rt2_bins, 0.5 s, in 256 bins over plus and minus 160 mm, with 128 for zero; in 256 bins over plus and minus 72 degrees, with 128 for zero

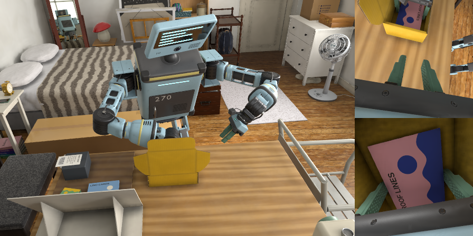R 481 -107 818, -1 -1 -100, 98 -21 0, 105. L 500 146 979, -13 -63 -76, -98 20 0, 31. Base. Camera 1465 -333 1767, -82 22 -54, 28 96 -3

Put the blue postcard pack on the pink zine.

0 128 128 128 128 128 128 0 128 128 128 128 128 128 184 128 128 128
